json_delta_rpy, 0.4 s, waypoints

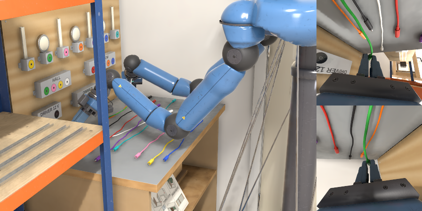R 710 -272 84, 34 -62 -71, 88 48 0, 11. L 683 274 92, 43 56 -70, -79 61 0, 11. Base. Camera -215 1583 690, 37 -87 -32, -92 -39 -2

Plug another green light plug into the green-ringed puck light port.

{"right": {"position": {"x": -50.1, "y": 94.3, "z": 61.7}, "rotation": {"roll": -0.4, "pitch": -0.4, "yaw": 16.9}, "grip": 0.00}, "left": {"position": {"x": -40.0, "y": -6.4, "z": 67.9}, "rotation": {"roll": 1.8, "pitch": -1.2, "yaw": -24.6}, "grip": 0.00}, "base": {"forward": 0.0, "left": -0.1, "turn_left": 0.0}}
